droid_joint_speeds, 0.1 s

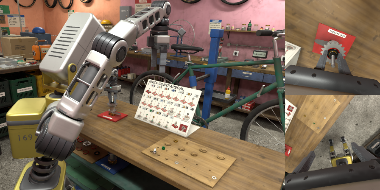R joints 150 -12 -132 39 -16 111 -138, 403 26 497, 0 0 -100, 0 -100 0, 110. L joints 35 90 -37 52 -89 88 -166, 287 712 119, 0 0 -100, -78 62 0, 30. Torso joints 407. Base. Camera 153 -822 661, 21 93 -31, 98 -21 3

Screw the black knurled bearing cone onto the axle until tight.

[0.00, 0.00, 0.00, 0.00, 0.00, 0.00, 0.00, 0.00, 0.02, -0.03, 0.02, -0.02, -0.04, 0.02, 0.00, 0.68, 0.000, 0.000, 0.000, 0.00]
